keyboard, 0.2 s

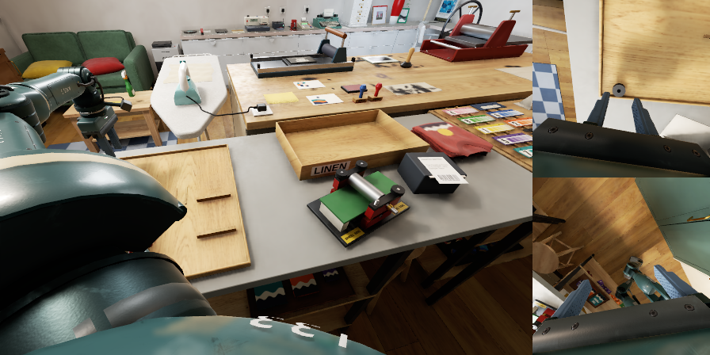R 463 227 -105, -1 100 -1, -16 -1 -99, 110. L -475 403 575, -1 100 -1, 10 -1 -99, 40. Base. Head 41 42. Camera 1321, 0 67 74, 100 0 0

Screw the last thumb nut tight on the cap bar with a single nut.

L> a3 f1 w2 q4 z4
